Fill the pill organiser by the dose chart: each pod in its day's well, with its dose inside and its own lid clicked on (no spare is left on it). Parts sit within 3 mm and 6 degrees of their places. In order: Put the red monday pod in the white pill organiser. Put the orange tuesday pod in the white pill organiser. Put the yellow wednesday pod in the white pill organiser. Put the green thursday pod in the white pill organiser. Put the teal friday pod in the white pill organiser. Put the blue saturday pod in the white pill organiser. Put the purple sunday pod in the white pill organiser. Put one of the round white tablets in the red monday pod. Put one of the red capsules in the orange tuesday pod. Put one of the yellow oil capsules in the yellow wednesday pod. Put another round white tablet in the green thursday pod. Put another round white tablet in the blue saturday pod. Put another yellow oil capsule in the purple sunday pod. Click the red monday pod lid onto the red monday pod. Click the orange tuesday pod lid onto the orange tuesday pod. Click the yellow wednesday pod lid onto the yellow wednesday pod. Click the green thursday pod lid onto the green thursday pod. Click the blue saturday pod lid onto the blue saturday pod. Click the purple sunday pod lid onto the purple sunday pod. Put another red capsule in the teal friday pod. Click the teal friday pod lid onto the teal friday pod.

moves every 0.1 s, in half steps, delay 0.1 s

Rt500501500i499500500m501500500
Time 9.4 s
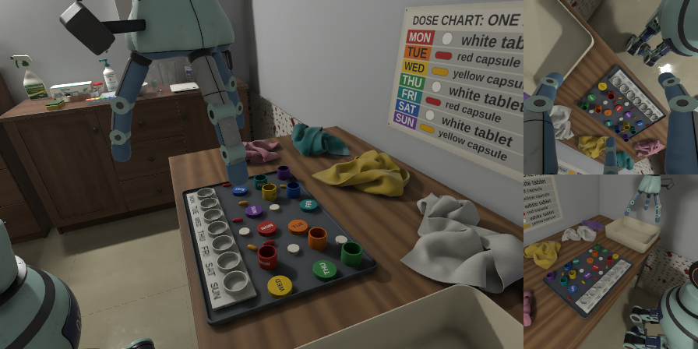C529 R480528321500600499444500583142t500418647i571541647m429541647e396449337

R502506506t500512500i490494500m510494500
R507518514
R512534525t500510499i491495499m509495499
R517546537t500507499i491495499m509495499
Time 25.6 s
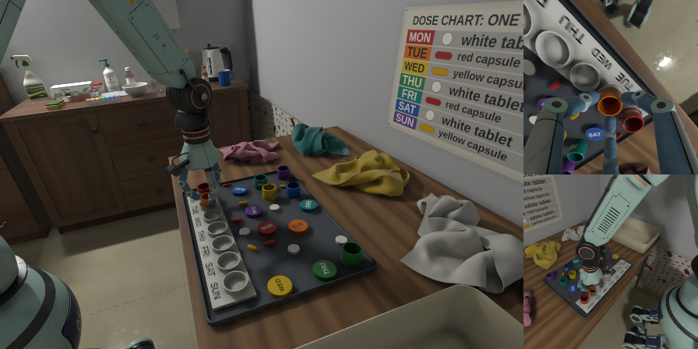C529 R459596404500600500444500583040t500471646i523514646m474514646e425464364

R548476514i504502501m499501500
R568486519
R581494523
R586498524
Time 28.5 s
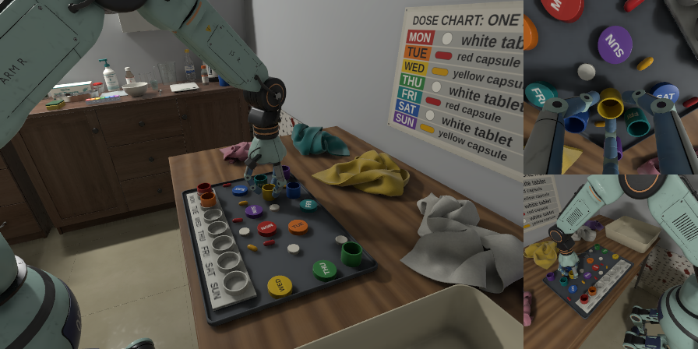C529 R498601414500600500444500583038t500473646i523513647m476514646e445484372

Rt500505500i495498500m504498500
Rt500502499i497498498m503499499
Rt500505498i492495496m507496497
Rt500509496i488492494m512493495
Rt500510496i487492494m512493494
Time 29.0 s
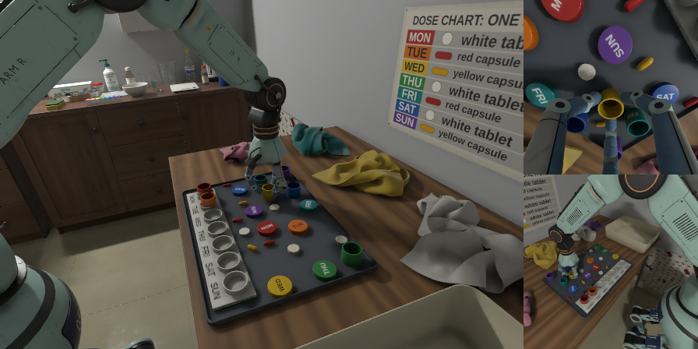C529 R498601414500600500444500583034t500475647i521512647m478513647e445484372

R500498500m512493495
R500484500i488493495
R498468497t500508497i490494496m509494496
R482458488t500506498i492496497m507495497
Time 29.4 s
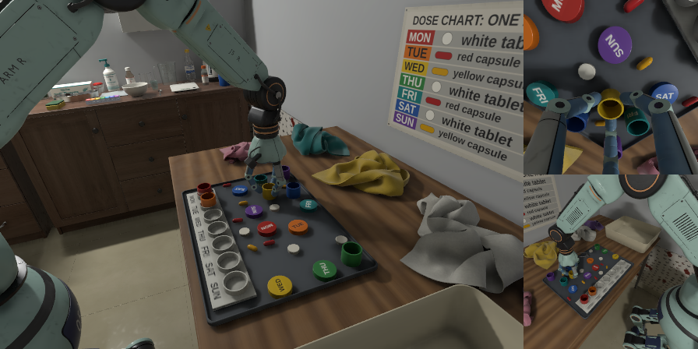C529 R498600414500600500444500583032t500476646i520511646m478513646e445483372

R464458476
R444470463
R430484453i492495497
R425494449
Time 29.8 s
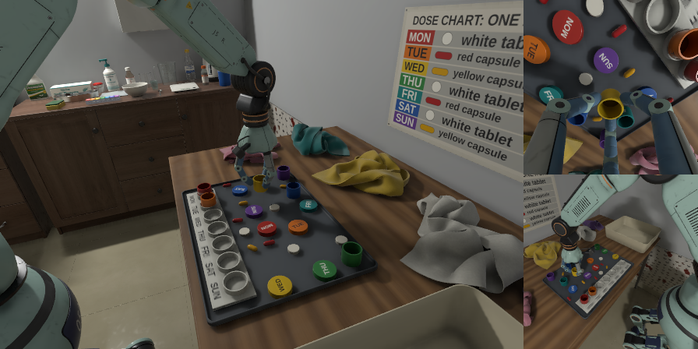C529 R491591409500600500444500583033t500476647i520512646m478512646e438474367

R424498448t500508497i491494496m509495496
R423500446t500507497i492495497m508496497
R426500451t500508497i491494496m509495496
R438504458i489494496m510494496
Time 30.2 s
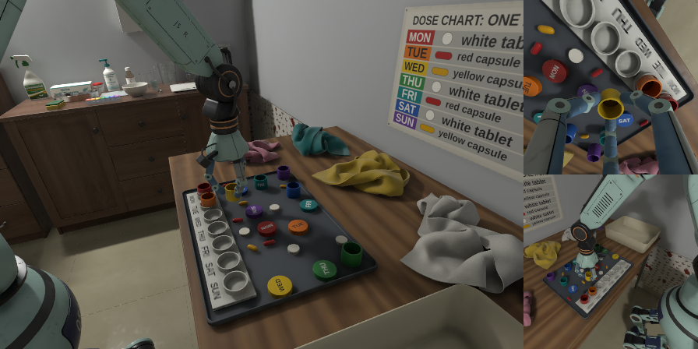C529 R474591398500600500444500583033t500476646i521512646m478513646e429464360

R455508470i491494496m509494496
R474514483t500506497i492495496m507495497
R491518494
R500512500498500501500
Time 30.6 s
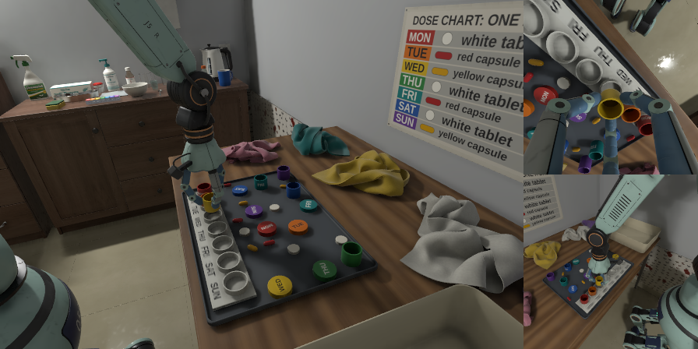C529 R464592391500600500444500583033t500476646i521512646m478513646e424460357

Rt500507498i493495497
R500500500
hold
R500502500
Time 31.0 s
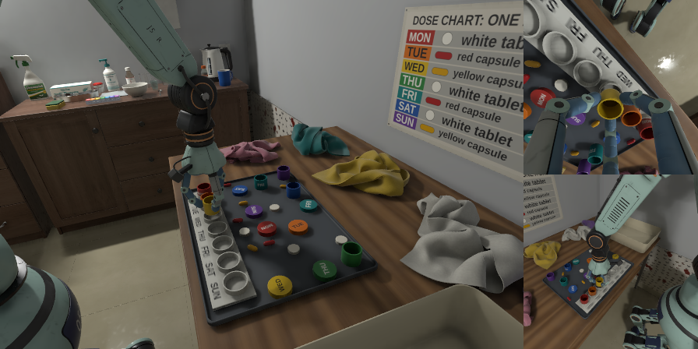C529 R463594391500600500443500583033t500475646i521511646m478512646e425461357

R500506500
R500512500
R500518500
R500520500
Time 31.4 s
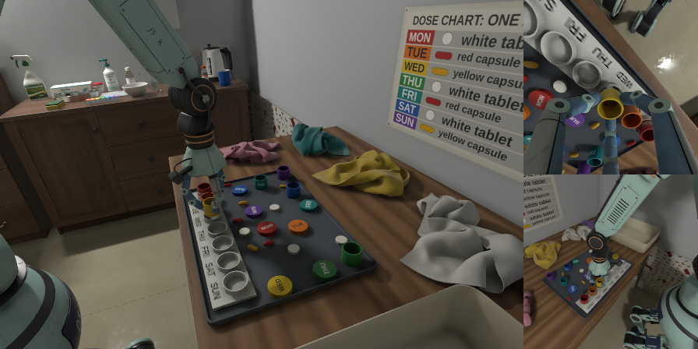C529 R463595391499600499443500583033t500475646i521511646m478512646e426462358

R500516500
R500512500
R500508500
hold
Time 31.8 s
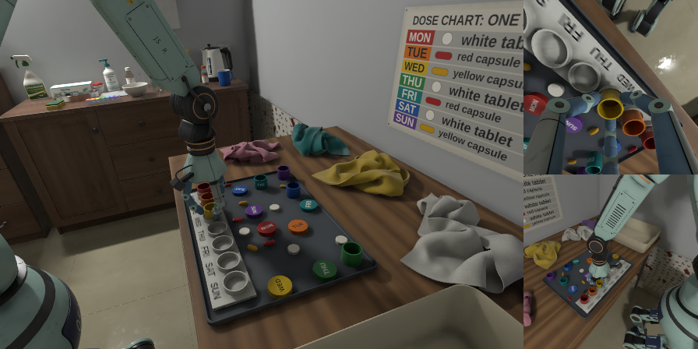C529 R463599391499600499443500583033t500475646i521511646m478512646e428464360

hold
R500500500t500506498i493496498m507496498
R500498500t500502499i498499499m502499499
Rt500499500i501500500m499500500
R500496500t500497500i503501500m497501500
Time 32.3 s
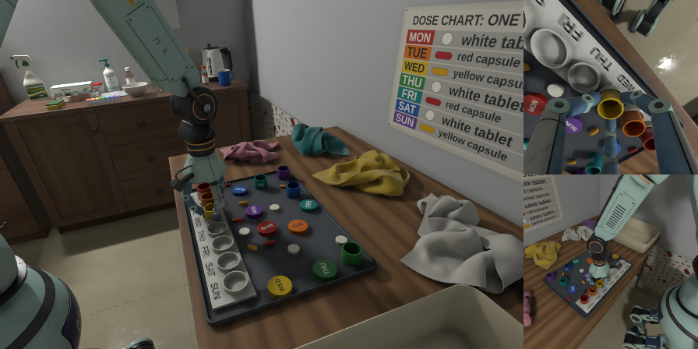C529 R463599391500600499443500583035t500475646i521512647m477513646e428464360

R500484500t500495500i504502500m496502500
R503470498t500494500i506504500m495503500
R522466490t500496500i504503500m497502500
R546470479
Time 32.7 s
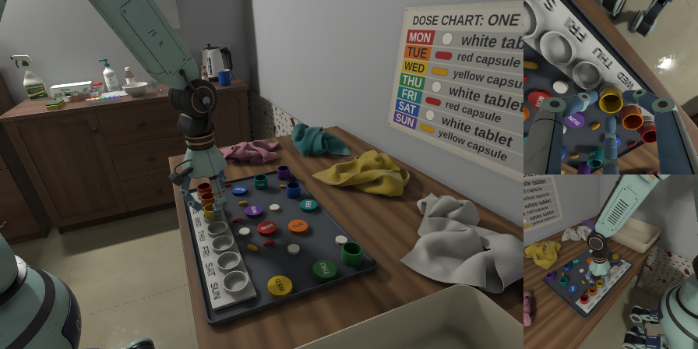C529 R464594391500600500443500582045t500469647i526514647m473515646e426462358

R569482466i501501500
R586490456
R594496454
R597498454
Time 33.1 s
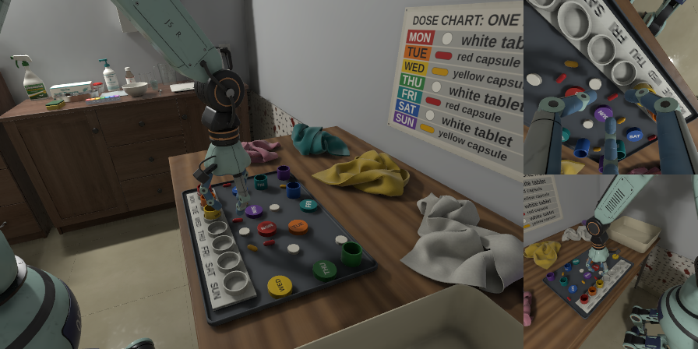C529 R480591383499600500443500582047t500468647i528516647m472516646e429462355

R594498454
R594500454
R596500452
R594500454
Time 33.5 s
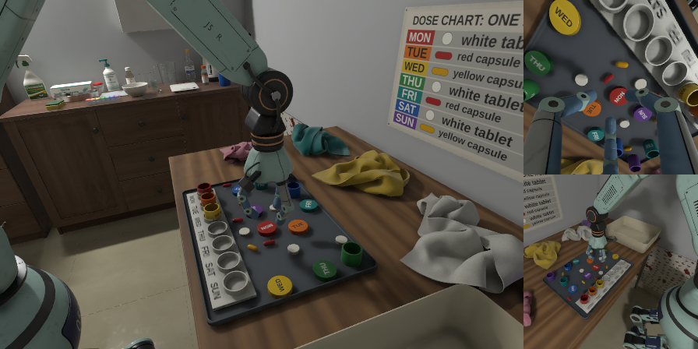C529 R501590372499600500444499583048t500468647i528516647m472516646e440468352

R594502454
R594502454
R594504454
R591506456
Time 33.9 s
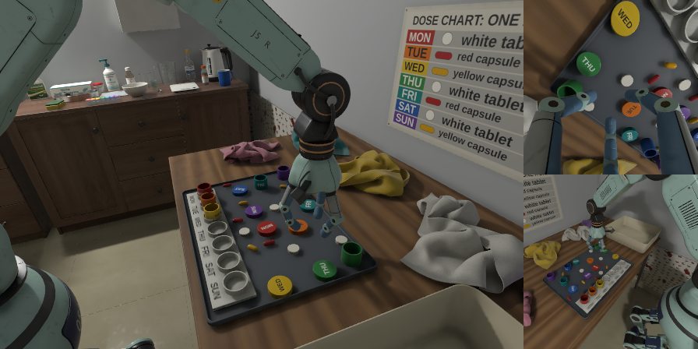C529 R522590361499600500444500583048t500468647i528516647m472516646e451476348

R576508463
R557512474
R527516487
R509518496
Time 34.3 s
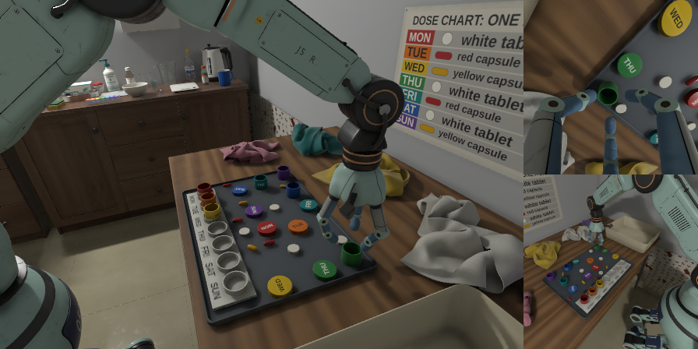C529 R536593354499600500444500583048t500468647i528516647m472516646e461487345

R500510500
hold
hold
R500500500
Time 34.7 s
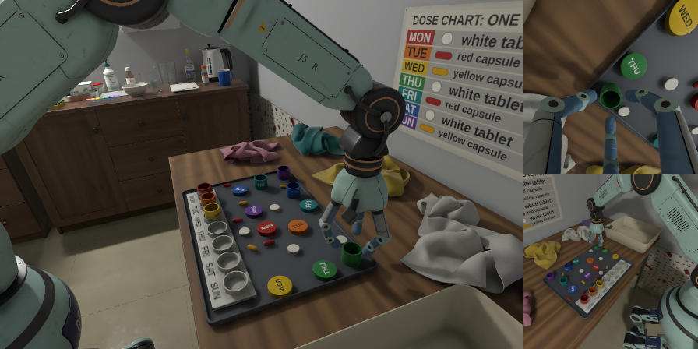C529 R537595354499600499444500583048t500468647i528516647m472516646e462488345

R500502500
R500512500
R500522500
R498524501
R498520501
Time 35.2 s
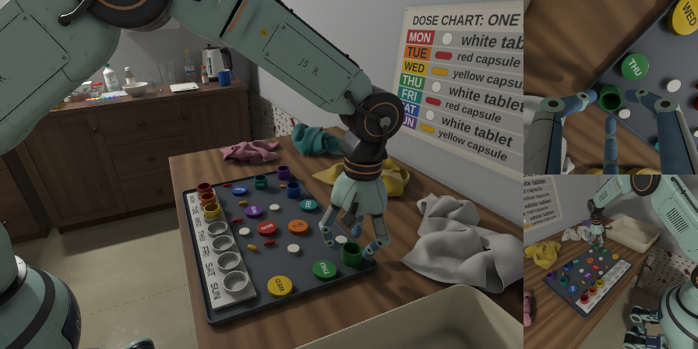C529 R537597354499600499444500583048t500468647i528516647m472516646e463489345

R500514500
R500510500
hold
hold
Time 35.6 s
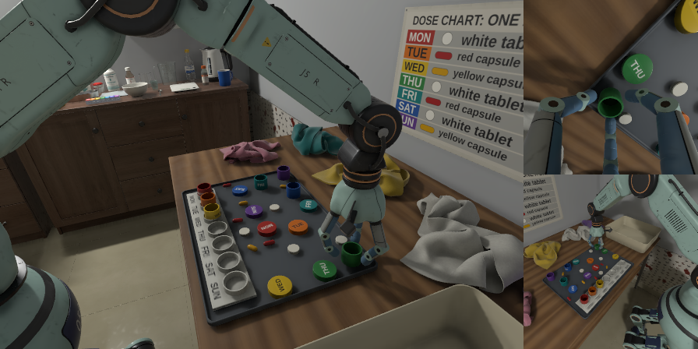C529 R536600354499600499444500583048t500468647i528516647m472516646e464491345

hold
Rt500505500i495498500m504498500
hold
Rt500505500i496497500m504498500
Rt500505500i496497500m504498500
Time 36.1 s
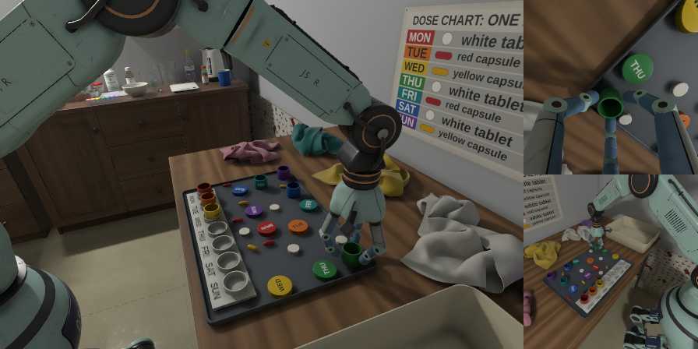C529 R536601354499600499444500583040t500473646i524514647m475514646e464491345

Rt500505500i496497500m504498500
Rt500502500i495497500m504498500
Rt500502499i496498498m503498499
Rt500506497i492495496m507496497
Rt500510496i488493494m512493495
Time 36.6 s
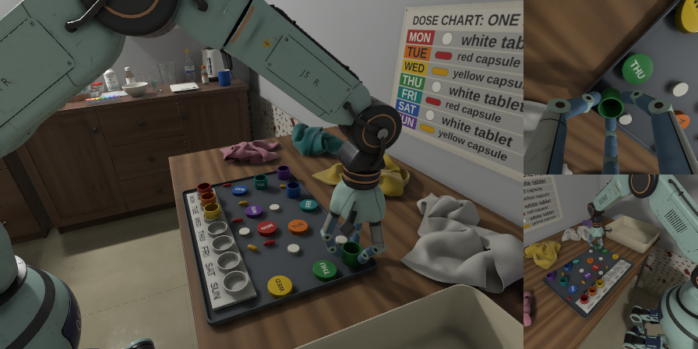C529 R536600354499600499444500583034t500475647i522512647m478513647e464491345

Rt500510496i488493494m512493494
R500490500
R500474500
R483460504m511494495
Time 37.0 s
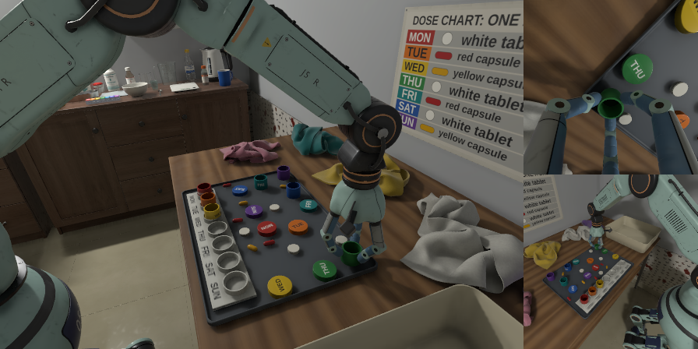C529 R536599354499600499444500583032t500476646i521512646m478512646e463490345

R457454515
R430462525
R410474531
R401486533
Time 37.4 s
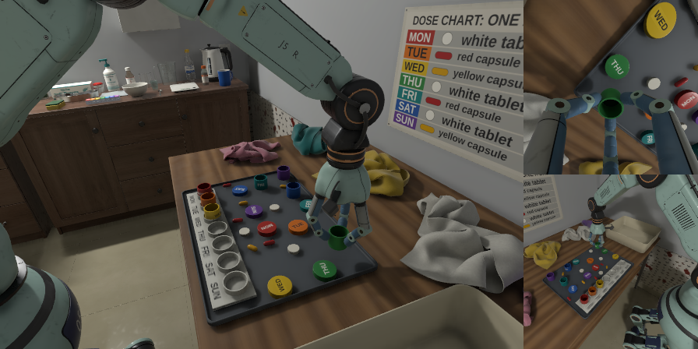C529 R528591357500600500444500583032t500476646i521512646m478512646e456481346

R400492534
R398494535
R398496535
R400498534
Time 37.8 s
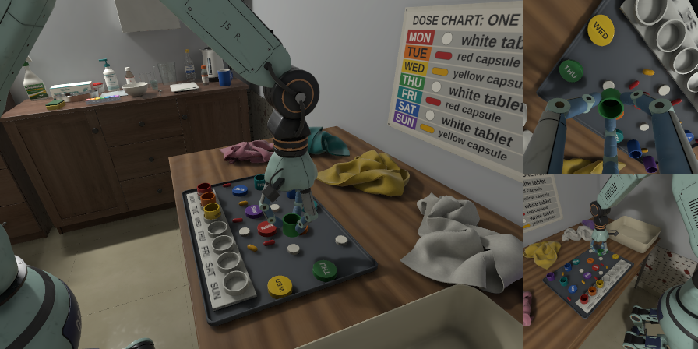C529 R506589365500600499444501583032t500476646i521512646m478512646e442469349

R398500535
R398502535
R401504535
R410508531
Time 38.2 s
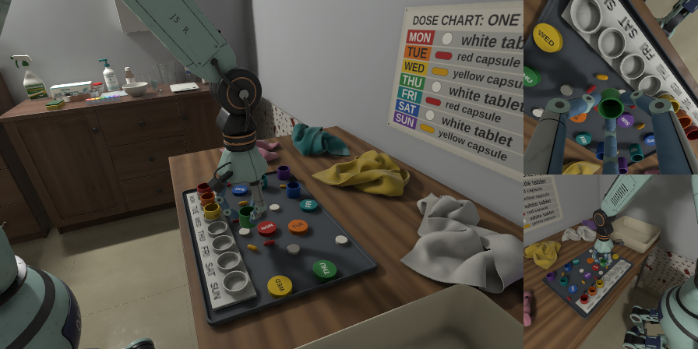C529 R484589373500600499444501583032t500476646i521512646m478512646e430461350

R431514523
R457518515
R483518507
R497516502
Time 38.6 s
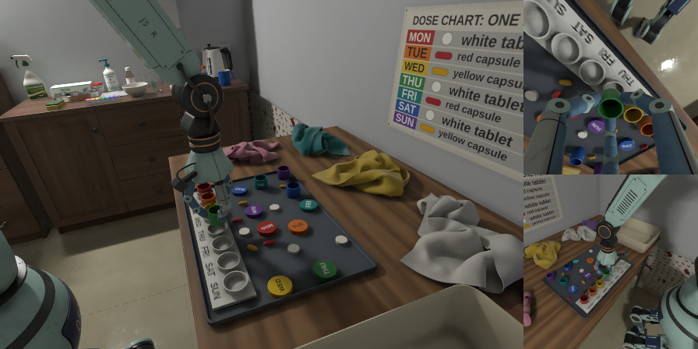C529 R468592378500600499444501583032t500476646i521512646m478512646e425459352

hold
Ri489492495m512495495
hold
hold
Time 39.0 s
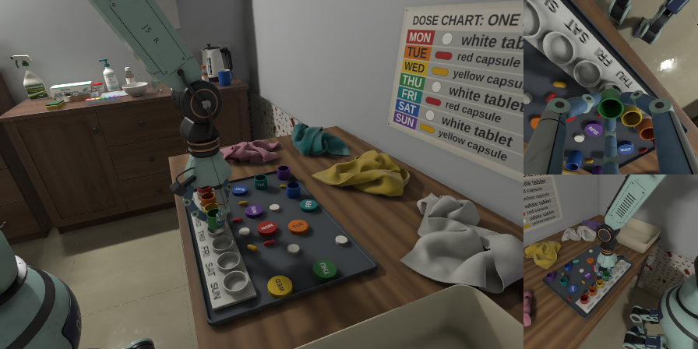C529 R468594378499600499444500583032t500476646i521512646m478512646e426460353

R500506500
R499512498
R499516498
R500518500
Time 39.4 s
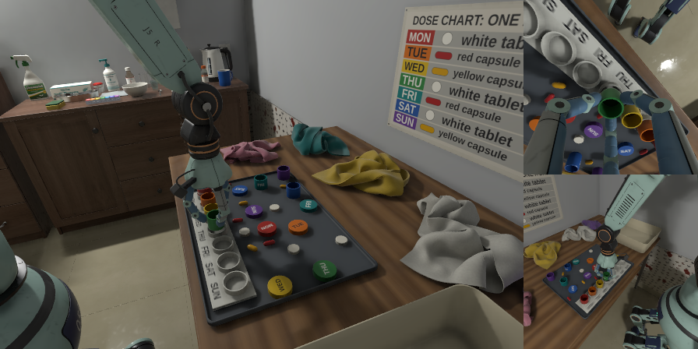C529 R468596378499600499443500583032t500476646i521511646m479512646e427461353

R500518500i488493495m511493495
R500514500
hold
hold
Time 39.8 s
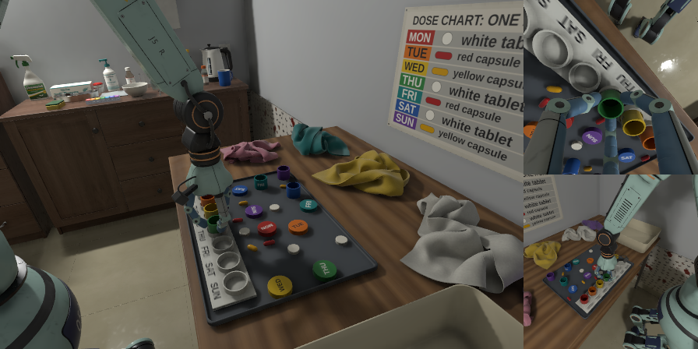C529 R468599378499600499443500583032t500476646i521512646m479512646e429462355

hold
Rt500507498i491495497m508495497
R500498500t500502499i497498499m503498499
Rt500499500i501500500m499501500
R500496500t500497500i503501500m497502500
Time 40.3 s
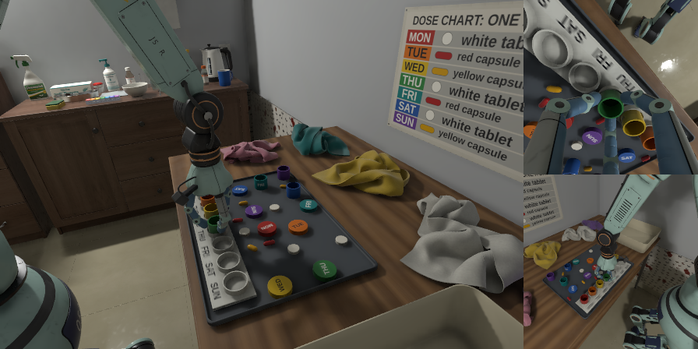C529 R468599378499600499443500583034t500475646i522512647m478512646e429462355

R500484500t500495500i504502500m496502500
R502470503t500494500i505504500m495503500
R511470524i504503500m497502500
R524478549i502502500
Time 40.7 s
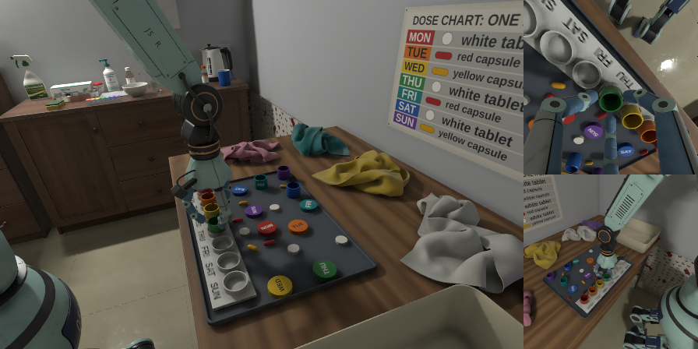C529 R468594379500600500444500583045t500469647i526515647m474515646e427460353

R534488569
R540494581
R541496586
R541498586
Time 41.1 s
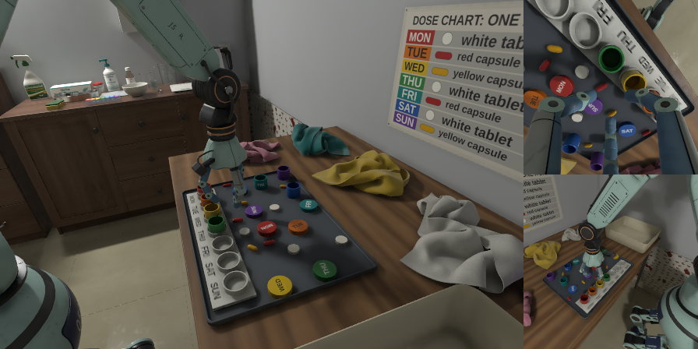C529 R476592395499600499444500583047t500468647i528516647m473515646e429464358

R542500587
R542502587
R542502587
R540504584
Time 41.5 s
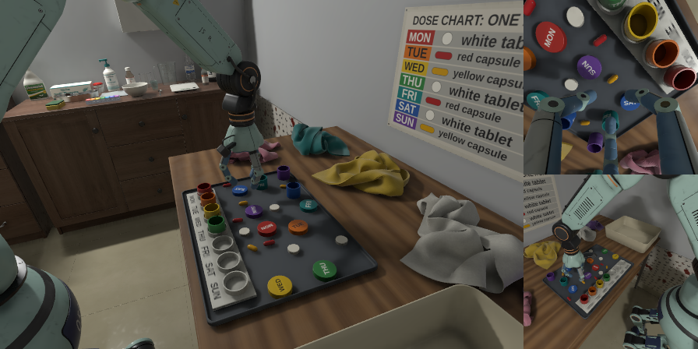C529 R486592414499600499444501583047t500468647i528516647m473515646e436472368

R534506571
R526508553
R513514527
R506518508
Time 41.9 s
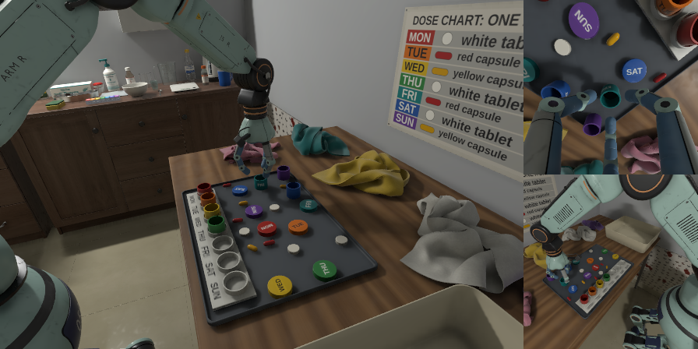C529 R492593427499600499444501583047t500468647i528516647m473515646e440482376

hold
hold
R499500498
hold
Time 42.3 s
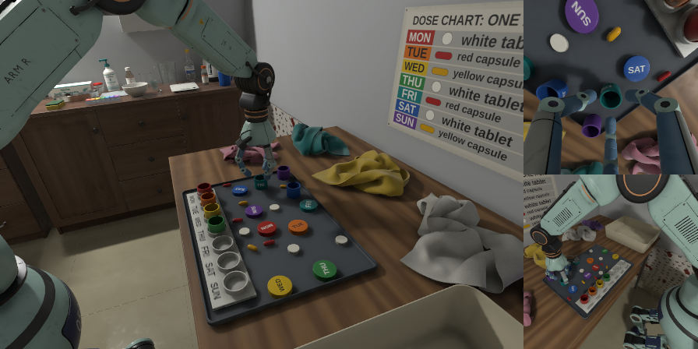C529 R493595428500600499444500583047t500468647i528516647m473515646e441484378

R500502500
R500512500
R500522500
R500522500
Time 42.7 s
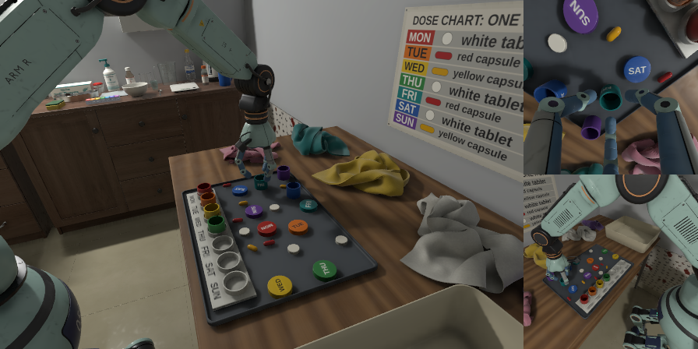C529 R493597428500600499444500583047t500468647i528516647m473515646e442484378

R500520500
R500514500
R500508500
R500504500
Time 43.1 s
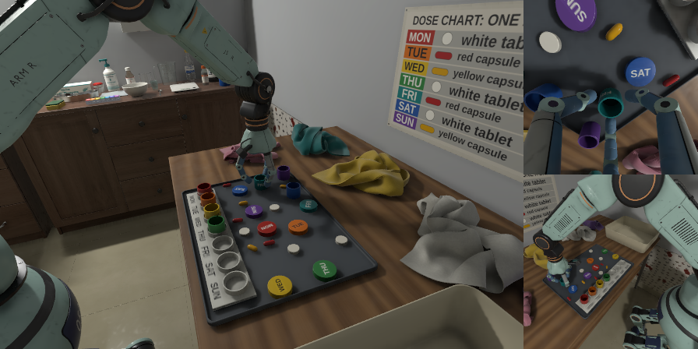C529 R493601428500600499444500583047t500468647i528516647m473515646e443486379

hold
hold
Rt500505500i495497500m504498500
hold
Rt500505500
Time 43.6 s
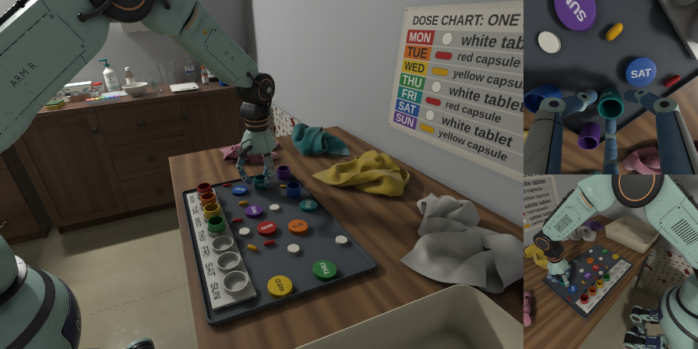C529 R493601428500600499444500583043t500470647i525515647m474515646e443487379

Rt500505500i495497500m504498500
Rt500505500i495497500
Rt500505500i495497500m504498500
Rt500503499i495497498m504498499
Rt500506497i491495495m509495496
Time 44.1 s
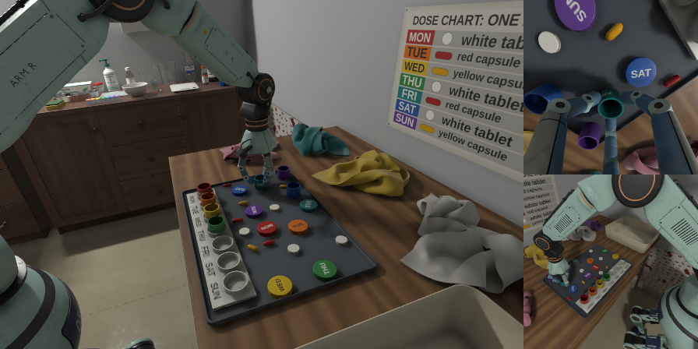C529 R493601428500600499444500583034t500475647i521512648m477513647e443487379

R500498500t500510495i487492493m513493494
R500484500i488493494
R499466496m512494495
R492452474t500508497
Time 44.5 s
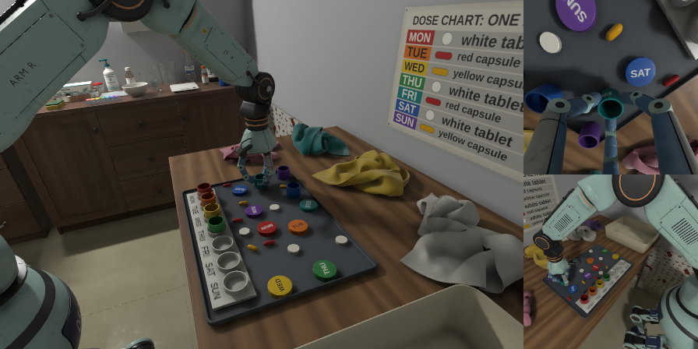C529 R493600428500600499444500583032t500476646i521512646m478513646e442486379

R485450450
R478456428
R472470415
R472480408
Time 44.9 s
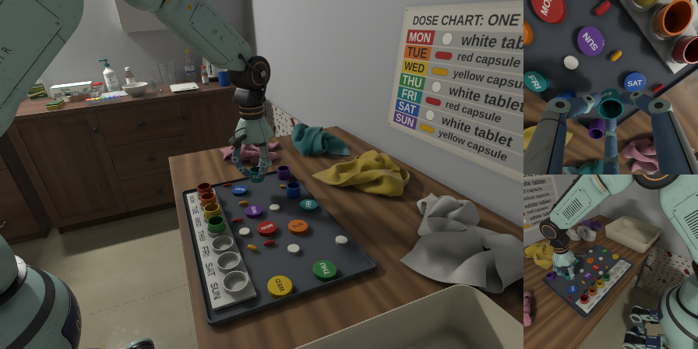C529 R490589418500600500444500583032t500476646i521512646m478513646e437475371

R470486405
R470492405
R471498406
R471500406
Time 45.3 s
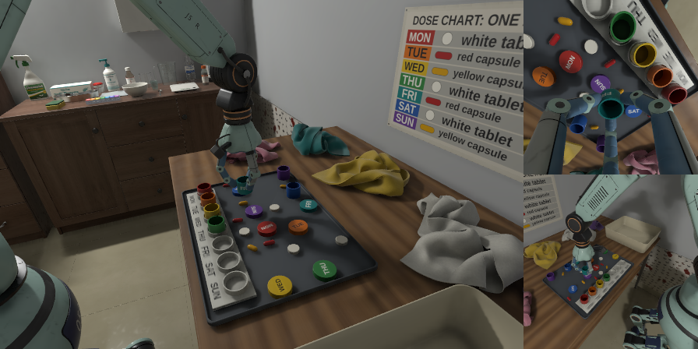C529 R483586397500600500444500583032t500476646i521512646m478513646e431465359

R472502405
R472508408
R471514411
R478522428
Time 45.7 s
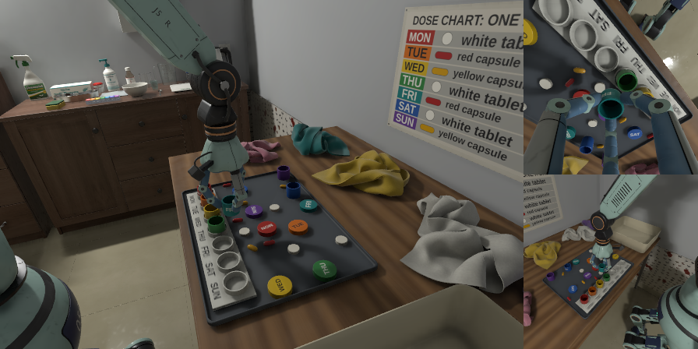C529 R475588374500600500444500583032t500476646i521512646m478513646e424458348

R485528452
R493526476
R498520494
R500512500
